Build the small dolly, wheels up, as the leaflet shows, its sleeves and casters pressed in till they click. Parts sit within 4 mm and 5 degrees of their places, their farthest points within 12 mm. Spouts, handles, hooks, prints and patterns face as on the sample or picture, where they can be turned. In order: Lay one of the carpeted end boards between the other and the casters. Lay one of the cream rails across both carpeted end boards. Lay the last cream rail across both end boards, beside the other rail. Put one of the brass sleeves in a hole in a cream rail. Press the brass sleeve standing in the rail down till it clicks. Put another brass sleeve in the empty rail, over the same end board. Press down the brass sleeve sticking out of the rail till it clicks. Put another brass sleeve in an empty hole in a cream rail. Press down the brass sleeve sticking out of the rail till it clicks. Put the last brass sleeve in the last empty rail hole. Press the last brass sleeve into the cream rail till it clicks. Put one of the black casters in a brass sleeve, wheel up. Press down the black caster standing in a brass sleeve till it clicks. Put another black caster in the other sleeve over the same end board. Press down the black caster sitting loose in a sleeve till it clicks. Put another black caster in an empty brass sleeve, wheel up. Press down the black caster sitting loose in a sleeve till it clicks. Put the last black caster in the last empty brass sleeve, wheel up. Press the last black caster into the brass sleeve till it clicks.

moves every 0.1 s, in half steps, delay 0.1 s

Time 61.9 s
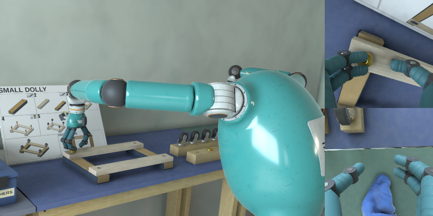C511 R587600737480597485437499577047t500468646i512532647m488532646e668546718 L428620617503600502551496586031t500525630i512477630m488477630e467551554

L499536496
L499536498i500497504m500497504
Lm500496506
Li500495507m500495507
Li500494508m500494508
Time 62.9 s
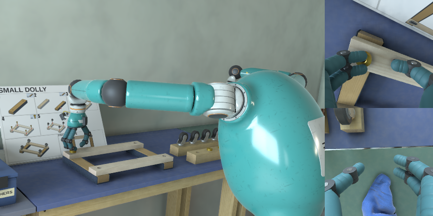C511 R587601738481597485437500578047t500468646i512532647m488532646e668546718 L429619617503600501551497586036t500526630i512474633m488473633e467551554

L563462520502522499500i500499499m500500499
L589480528500528500500i500505496m500504496
L599496534499532498500i500506496m500506496
L599500534501534497500i500504497m500504497
L601500533502534499500i500502498m500502498e499494511
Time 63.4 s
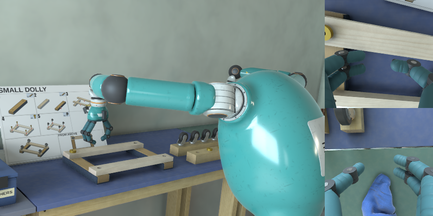C511 R587600737481597485437499578047t500468646i512532647m488532646e668546718 L450613624504600501570496571036t500526630i512473632m488473632e467548551

L601500533502534499500e499492517
L601500533499534498500
L600502531499534498500
L599502534500532500500
L599500534502532499500
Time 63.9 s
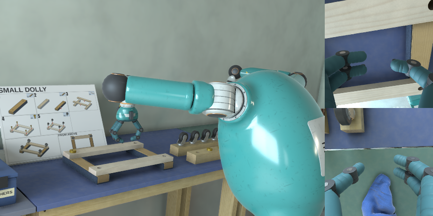C511 R587600737481597485437499577047t500468646i512532647m488532646e668546718 L477613632504600500589496545034t500526630i512475631m488475631e467547557

L601500533501534497500
L601502533499534498500
L598502532500532500500
L600502531500532500500
L599500534500532500500e519504578
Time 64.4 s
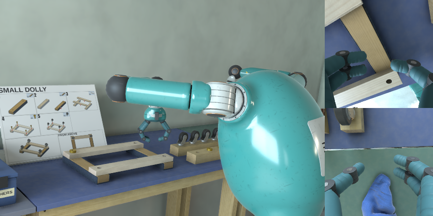C511 R587600737481597485437499577047t500468646i512532647m488532646e668546718 L505613641504600500599496515034t500526630i512475630m488475631e468550573

L601500533499534498500e524502583
L601502533501534497500
L601502533502534499500
L599498534500532500500
L599500534500532500500
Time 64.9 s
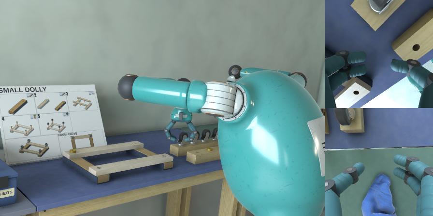C511 R587600737481597485437499577047t500468646i512532647m488532646e668546718 L532613650504600499598496482034t500526630i512475630m488475631e476552596

L601502533502534499500
L598506532502532499500
L593518529500530500500
L582532526499528498500
L552540517501518497500
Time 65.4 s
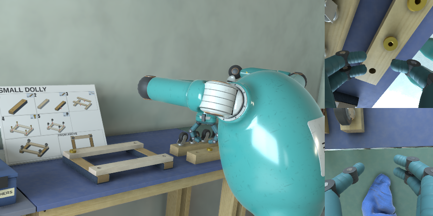C511 R587600737481597485437499577047t500468646i512532647m488532646e668546718 L559616659503600497589496454034t500526630i512475630m488475631e493554618

L516542505
L500526500
hold
L500500500
hold
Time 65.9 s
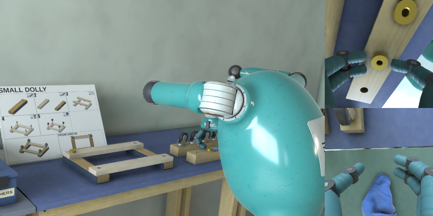C511 R587600737481597485437499577047t500468646i512532647m488532646e668546718 L563623661504600497586495449034t500526630i512475630m488475631e498559622

Lt500498500i500503500m500503500
L500504500t500496500i500505500m500505500
Lm500505500
L502504499t500496500i500505500m500505500
Li500505500m500505500
Lt500497499i500505500m500505500
